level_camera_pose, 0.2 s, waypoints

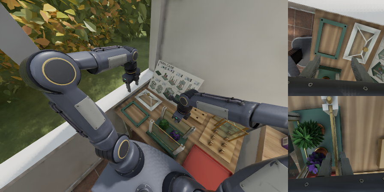R 209 568 272, 0 100 0, 69 0 73, 18. L -72 455 453, 0 100 0, 58 0 81, 68. Base. Camera 740, 0 77 63, 100 0 0
R552642318500600500569500573018 L482614363500600500558500581068 B500500500

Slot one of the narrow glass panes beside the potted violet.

R552636318500600500569500573018
